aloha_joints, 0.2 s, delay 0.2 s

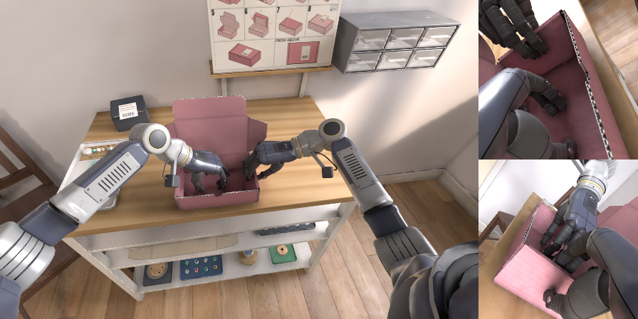R joints 50 46 -54 72 101 -85 -79, 514 -163 824, 11 47 -87, 9 87 48, 14, tips 16 32 124, 23 61 125, 6 61 125, -10 42 60, -22 40 54. L joints 16 65 -71 68 83 -67 -44, 528 -40 798, 4 0 -100, -7 100 -1, 38, tips 15 -20 124, 23 -73 126, 6 -73 125, -10 -40 66, -21 -39 59. Torso joints 472. Base. Head -14 46. Camera 110 -21 1335, 67 -17 -72, -24 -97 0
[0.280, 1.137, -1.244, 1.192, 1.455, -1.170, -0.770, 0.40, 0.015, -0.020, 0.124, 0.023, -0.073, 0.126, 0.006, -0.073, 0.125, -0.010, -0.040, 0.066, -0.021, -0.039, 0.059, 0.868, 0.811, -0.935, 1.255, 1.756, -1.482, -1.375, 0.15, 0.016, 0.032, 0.124, 0.023, 0.061, 0.125, 0.006, 0.061, 0.125, -0.010, 0.042, 0.060, -0.022, 0.040, 0.054, 0.472, 0.000, 0.000, 0.000, -0.244, 0.803]

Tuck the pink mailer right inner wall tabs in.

[0.280, 1.126, -1.252, 1.183, 1.449, -1.165, -0.782, 0.24, 0.016, -0.025, 0.125, 0.023, -0.070, 0.125, 0.006, -0.073, 0.125, -0.010, -0.040, 0.066, -0.021, -0.039, 0.059, 0.862, 0.778, -0.896, 1.203, 1.822, -1.501, -1.444, 0.00, 0.018, 0.055, 0.115, 0.022, 0.051, 0.122, 0.005, 0.052, 0.120, -0.010, 0.042, 0.058, -0.021, 0.041, 0.053, 0.472, 0.000, 0.000, 0.000, -0.244, 0.803]
